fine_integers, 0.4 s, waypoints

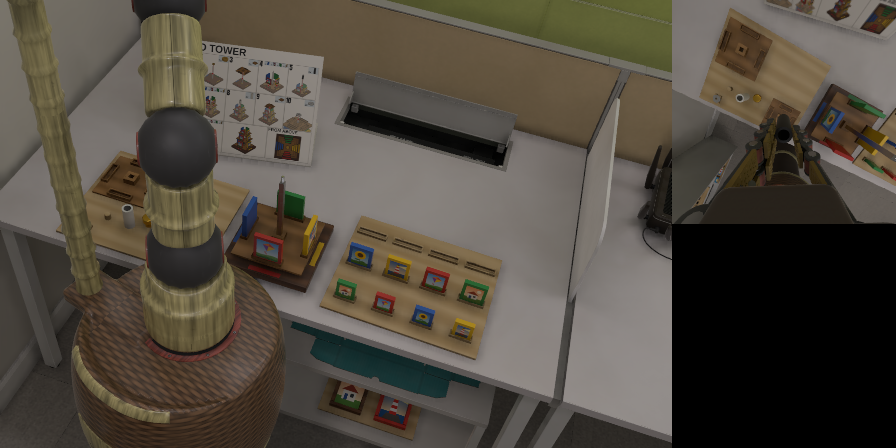R 381 337 274, 0 0 -100, 72 -69 0, 25. Base. Camera -556 -586 1454, 60 33 -73, 56 -82 9
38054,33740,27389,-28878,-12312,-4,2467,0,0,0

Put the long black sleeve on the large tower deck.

44959,20019,33300,-28953,-12480,118,1404,3,-2,-1
